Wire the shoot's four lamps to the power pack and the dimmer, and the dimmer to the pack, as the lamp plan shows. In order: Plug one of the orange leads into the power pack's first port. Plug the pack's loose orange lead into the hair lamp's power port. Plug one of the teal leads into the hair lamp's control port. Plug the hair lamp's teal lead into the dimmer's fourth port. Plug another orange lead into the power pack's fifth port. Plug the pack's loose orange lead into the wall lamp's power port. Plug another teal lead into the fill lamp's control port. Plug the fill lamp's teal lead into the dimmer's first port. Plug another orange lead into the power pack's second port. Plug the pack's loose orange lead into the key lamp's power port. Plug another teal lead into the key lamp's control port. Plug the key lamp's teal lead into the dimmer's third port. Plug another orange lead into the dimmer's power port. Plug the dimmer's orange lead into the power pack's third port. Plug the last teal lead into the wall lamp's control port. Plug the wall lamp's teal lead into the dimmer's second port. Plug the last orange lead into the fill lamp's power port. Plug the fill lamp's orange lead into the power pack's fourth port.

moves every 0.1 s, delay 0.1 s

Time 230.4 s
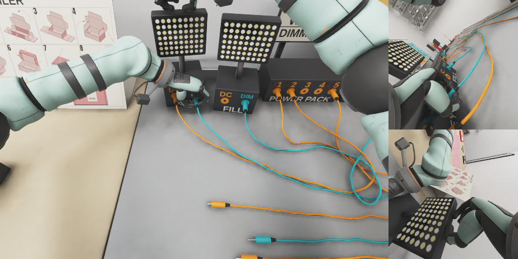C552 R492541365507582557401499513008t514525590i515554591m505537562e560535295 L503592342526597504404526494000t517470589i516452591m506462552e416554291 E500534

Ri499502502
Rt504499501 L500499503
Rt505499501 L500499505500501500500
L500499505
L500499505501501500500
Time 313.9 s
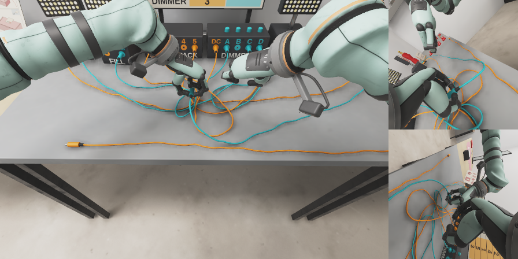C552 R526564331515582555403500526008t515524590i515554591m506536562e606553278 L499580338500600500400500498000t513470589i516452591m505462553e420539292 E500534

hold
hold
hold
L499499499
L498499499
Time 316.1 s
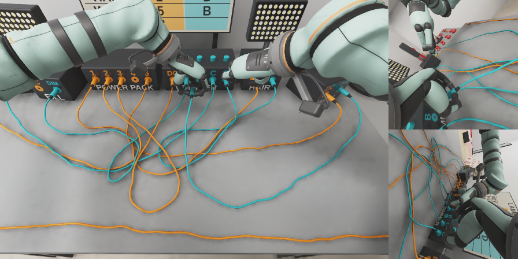C552 R526564331515582555403500525008t515524590i515554591m506536562e605553277 L499581338500600500400500501000t514470589i515452591m506462552e420540292 E500534

B524482500
L498497497 B515489500
hold
hold
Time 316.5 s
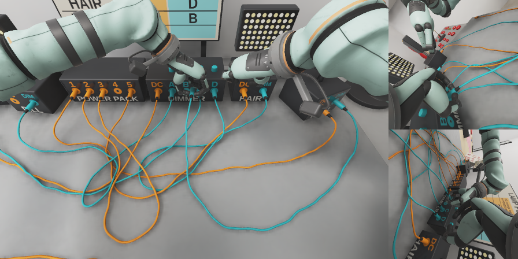C552 R526564330515582555403500525008t515524590i515554591m506536562e605553277 L499581337500600500400500501000t514470589i515452591m506462552e420539291 E500534

B500500500
hold
hold
hold
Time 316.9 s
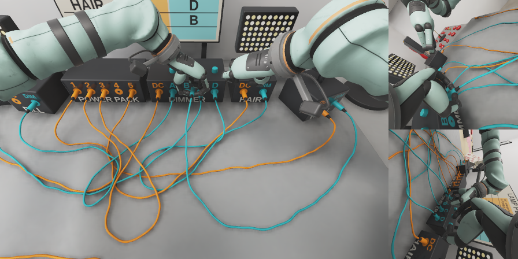C552 R527564331515582555403500526008t515524590i515554591m506536562e606553278 L499580338500600500400500501000t514470589i515452591m506462552e421540293 E500534

hold
R498498499 L498499498
R495500506 L496507500500499500500
R491502516 L493515503499498500500
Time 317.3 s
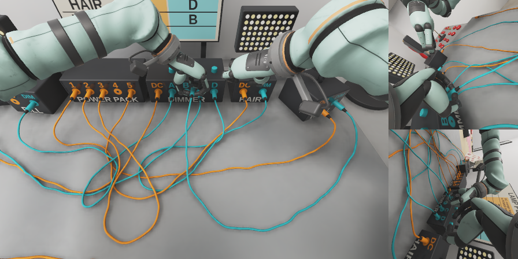C552 R526564331515582555403500526008t515524590i515554591m506536562e606553278 L499581338500600500400500501000t514470589i515452591m506462552e421540292 E500534

R484504529 L491519504499497500500
R478506539 L491519504499497500500
R475507543 L493513505499498500500
R475507544 L496507505
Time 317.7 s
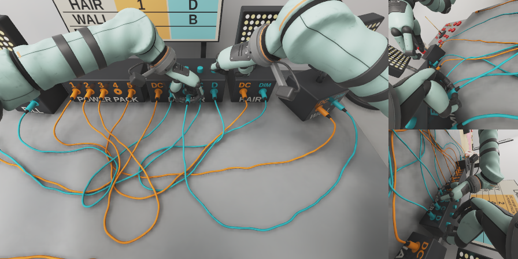C552 R520567344515582555403501525008t515524590i515554591m506536562e596556284 L496589340500600498400500497000t514470589i515452591m506462552e419545292 E500534

R475506544 L498502504
R476506543 L500499502
R480505537 L500498501501499500500
R484505529
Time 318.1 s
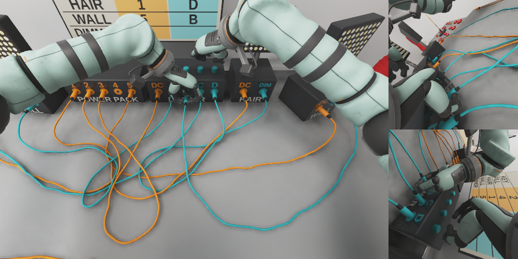C552 R509571364515583554403501525008t515524590i515554591m506537562e578556292 L495591342500600498400500496000t514470589i515452591m506462552e421546292 E500534

R486506524
R488508520
R493512512
R497513505
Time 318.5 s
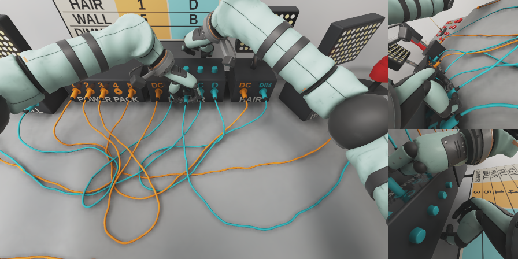C552 R503574376515583554403501525008t515524590i515554591m506537562e565555294 L495591343500600499400500495000t514470589i515452591m506462552e420546292 E500534

R500512501
R500509499
R500504498
R500504498t500500501
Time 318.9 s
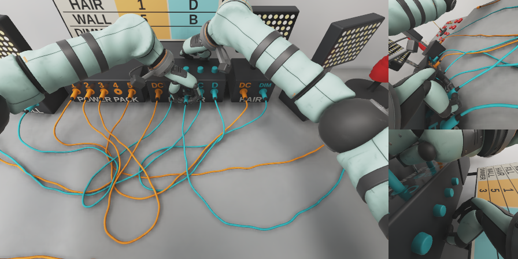C552 R502579378515582555403500526008t514524590i515554591m506537562e563558294 L495591343500600499400500495000t514470589i515452591m506462552e420546292 E500534

Ri500500501
hold
hold
L500499501
Rt501500501 L500500503
